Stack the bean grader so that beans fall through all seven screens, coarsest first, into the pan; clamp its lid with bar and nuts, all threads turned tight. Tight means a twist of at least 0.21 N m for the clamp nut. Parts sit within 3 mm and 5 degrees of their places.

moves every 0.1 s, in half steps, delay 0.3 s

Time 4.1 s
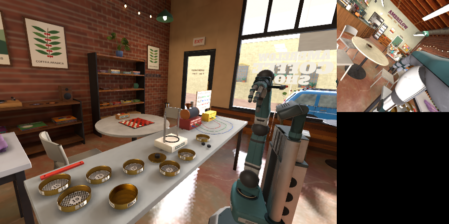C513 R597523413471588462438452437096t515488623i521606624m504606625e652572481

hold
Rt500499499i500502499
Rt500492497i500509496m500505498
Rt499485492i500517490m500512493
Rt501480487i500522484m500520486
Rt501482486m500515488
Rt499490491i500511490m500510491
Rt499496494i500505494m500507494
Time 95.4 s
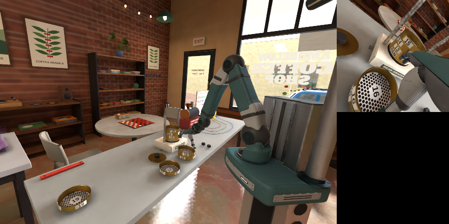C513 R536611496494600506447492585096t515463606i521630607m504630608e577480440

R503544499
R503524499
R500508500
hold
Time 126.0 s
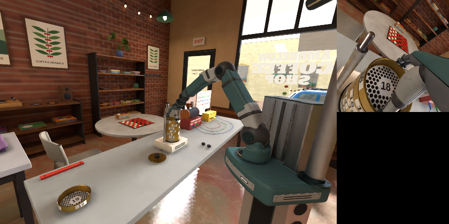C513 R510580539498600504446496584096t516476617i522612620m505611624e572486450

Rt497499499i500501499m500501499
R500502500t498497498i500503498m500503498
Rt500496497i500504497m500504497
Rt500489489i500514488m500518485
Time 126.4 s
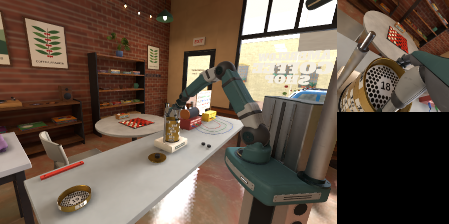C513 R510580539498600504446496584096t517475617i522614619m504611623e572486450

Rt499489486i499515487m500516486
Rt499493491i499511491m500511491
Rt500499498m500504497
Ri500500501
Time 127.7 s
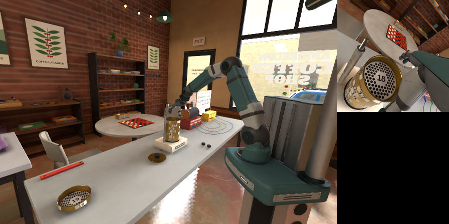C513 R518571532500600500448499586096t515463606i521630607m504631608e578480441

R468502393498480499500
R455502395500476500500
R449502393500474500500
R445502393498474499500
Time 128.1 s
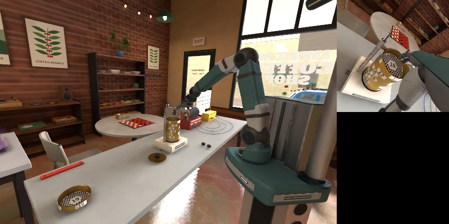C513 R523569510499600501443499582096t515463606i521630607m504631608e587473424

R441506395497474501500
R433510398499472502500
R426516405499472502500
R417522412499472502500
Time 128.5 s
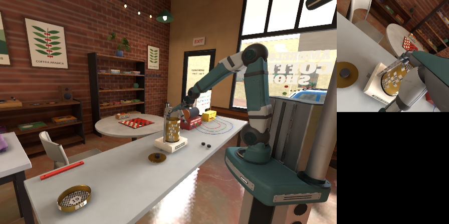C513 R515570491500600501431499572096t515463606i521630607m504631608e589471417

R412528418497474501500
R410532421497474501500
R410532421499474502500
R410532421501476503500
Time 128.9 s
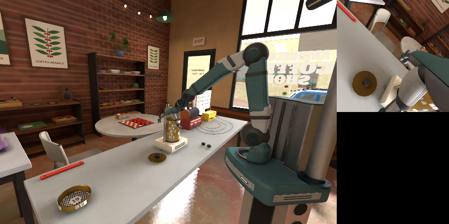C513 R502573473499600501418498558096t515463606i521630607m504631608e587472416

R410532421499476502500
R410532421499478502500
R410532421499480502500
R410532421499480502500
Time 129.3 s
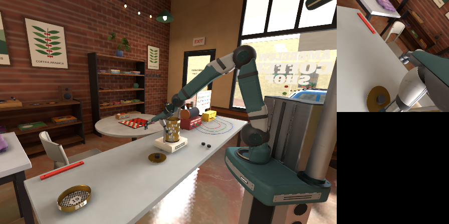C513 R482580457499600501409499541096t515463606i521630607m504631608e573475419

R411532422501480503500
R413532423501482503500
R413532423499482502500
R413534423499484502500
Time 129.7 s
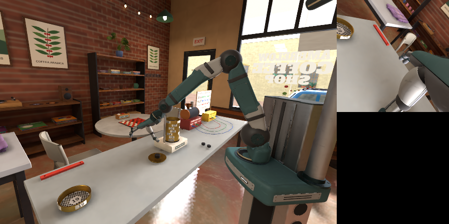C513 R467585444499600501404499529096t515463606i521630607m504631608e562479419

R413534423501484503500
R413532423500486504500
R413532423500486504500
R415532424499486502500
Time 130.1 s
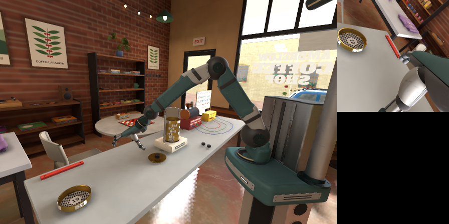C513 R449592430499600501401499516096t515463606i521630607m504631608e549487416

R415532424499486502500
R415534424499488502500
R414534426501488503500
R414534426501488503500
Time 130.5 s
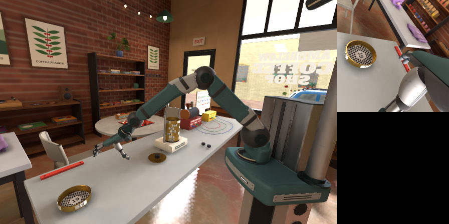C513 R432598415498600500400498506096t515463606i521630607m504631608e536498412

R415540427500490504500
R424546432498492503500
R447556452499494502500
R471556474
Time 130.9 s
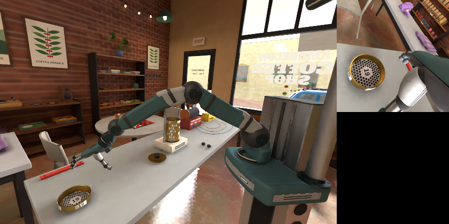C513 R412605399498600500400498496096t515463606i521630607m504631608e521520405

R488538488
hold
R499502497
hold
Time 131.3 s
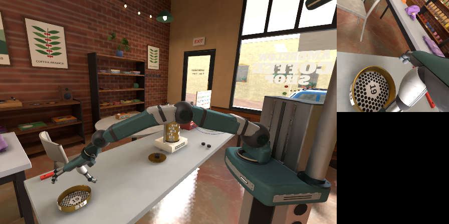C513 R403615391498600500400498493096t515463606i521630607m504631608e516534402

hold
hold
hold
R500528500
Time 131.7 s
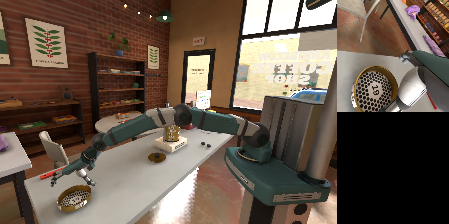C513 R402617390497600500400497493096t515463606i521630607m504631608e516536402

R500554500
R501568498
R499556497
R501534498
R500514500
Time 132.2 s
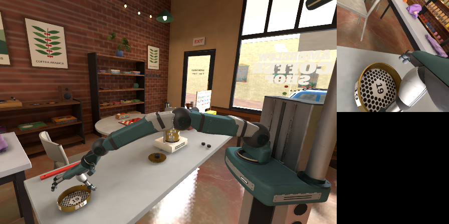C513 R402624390497600500400497493096t515463606i521630607m504631608e515539402

hold
hold
Rt500504505i500495505m500495505
Rt500505505
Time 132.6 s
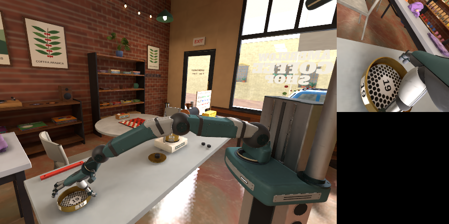C513 R402630390497600500400497493096t515463606i521630607m504631608e514545402

Ri500494505m500495504
Rt500504503i500493505m500494504
Ri500493505m500494504
Rt500501501i500494504m500495504
Rt500498497i500494504m500495504
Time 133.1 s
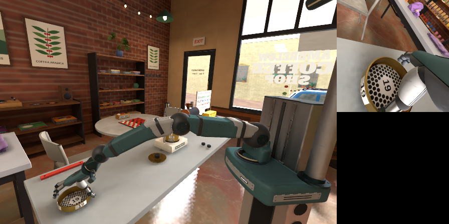C513 R402630390497600500400497493096t515468611i521624612m504625613e514545402

Ri500494504m500495504
Ri500499501m500495504
Ri500501499m500495503
Rt500499499m500494503
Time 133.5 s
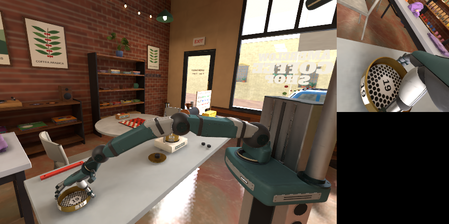C513 R402630390497600500400497493096t515468611i521617618m504619618e514545402

Rm500494503
Ri500499501m500499500
Rt500507505i500492503m500497500
Rt500516510i500485505m500494500
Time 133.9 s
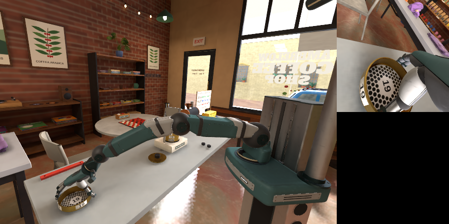C513 R402630390497600500400497493096t515466608i521617618m504614621e514545402

Rt500517510i500484505m500491501
Rt500512507i500490504
Rt499514506i499485505m500488503
Rt499512506i499483506m500486504
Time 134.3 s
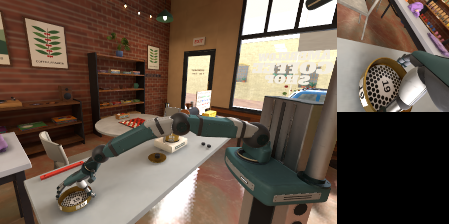C513 R402630390497600500400497493096t515469611i521612619m504611622e514545402

Ri499480506m500484503
Rt498511504i499479506m501484503
R500498500
R500468500t497512504i499478506m501484502
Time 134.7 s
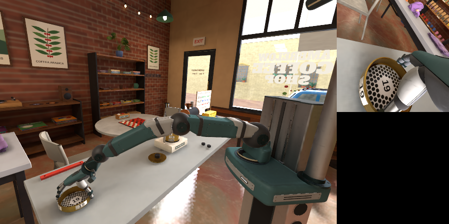C513 R402630390497600500400497493096t516477617i521613620m504612623e514545402

R499432502500500500500
R499396502501500498500t496513504i499476506m501483502
R504386505500500496500
R518386517500502496500
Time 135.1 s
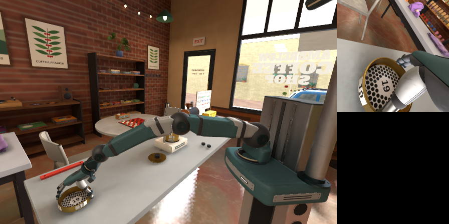C513 R402628390497600500400497493096t517476617i521613620m504611623e514543402

R535398535499504497500t496512504i499476506m501482503
R556420554501508498500
R571446568501510498500t496511504
R583466577501512498500
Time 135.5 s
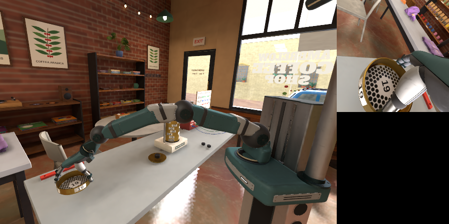C513 R405604392499600500400499494096t516476617i522612620m504611623e520523404

R585476580501512498500t497510503i498476506
R587478581501514498500
R587480581499514497500
R587480584499516497500
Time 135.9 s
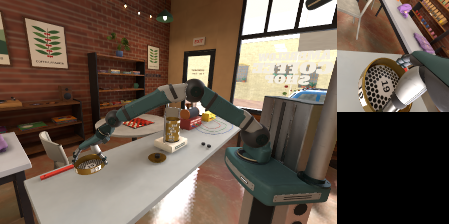C513 R417594404499600500400499500096t515475617i522612620m504610624e528507408

R587480584501516498500i499475506m501481502
R587478584501516498500
R587478584501518498500
R585480585501518498500
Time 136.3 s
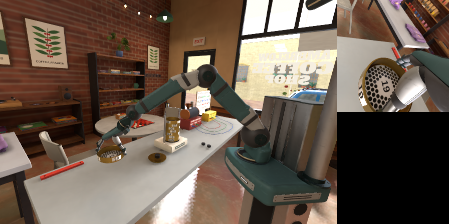C513 R435589420500600500401500510096t516476617i522612620m504610624e541493414

R586480586501520498500i498474505
R586478586501520498500
R586478586501522498500
R588478587501522498500
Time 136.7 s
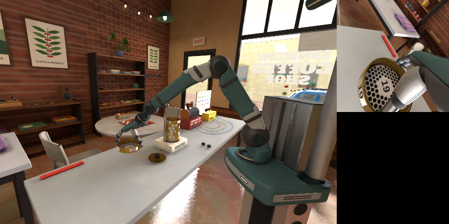C513 R455585438499600500403499523096t516476617i522612620m504610624e557482419

R588480587501522498500
R588480587501524498500
R588480587501524498500i499474506m501480502
R588478587501526498500
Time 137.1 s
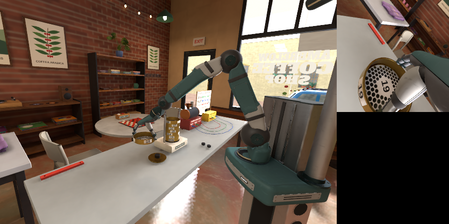C513 R470581453499600500407499536096t516476617i522611620m504610624e567478420

R590478588501526498500
R590478588500528500500
R590478588501528498500
R589478590501528498500
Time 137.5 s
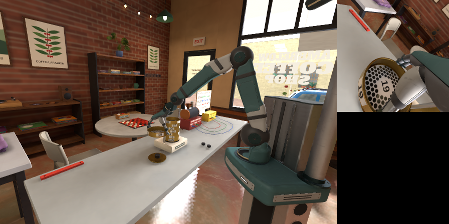C513 R490576471499600500415500553096t516476617i522611620m505610624e580473420

R588478591501528498500
R583480595501528498500
R576478603501528498500
R566480609501526498500t497511504i498473506
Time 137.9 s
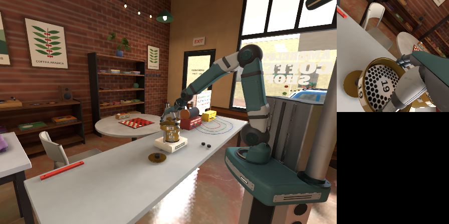C513 R505572485499600500426500567096t516476617i522611620m505610624e585472420

R554480613501524498500
R533482617501518498500
R507486618503514499500
R472492611502506501500
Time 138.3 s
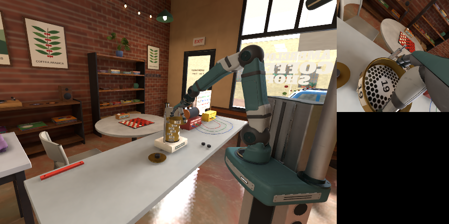C513 R520568505500600500440500580096t516476617i522611621m505610624e587472423

R445498597i498473506m501482502
R435502578502496501500
R441504556
R464502530502496501500
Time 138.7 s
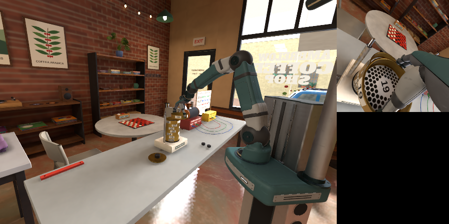C513 R521565527500600499448500586096t517475617i522611621m504610624e581477436

hold
hold
hold
R499500502
